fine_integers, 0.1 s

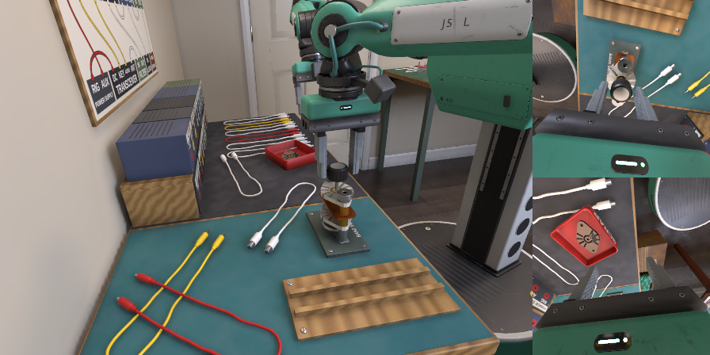R 494 -197 138, 7 26 -96, -96 29 1, 80. L 665 117 133, 0 1 -100, 96 -29 0, 44. Base. Camera 956 490 359, -35 -82 -46, -90 43 -7
49409,-19654,13827,-17395,23448,2476,7960,66472,11740,13292,-25166,-18664,-145,4372,0,0,0

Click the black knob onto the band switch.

49404,-19671,13821,-17394,23444,2473,7960,66300,11805,16096,-25118,-18632,-37,4372,10,-7,-2
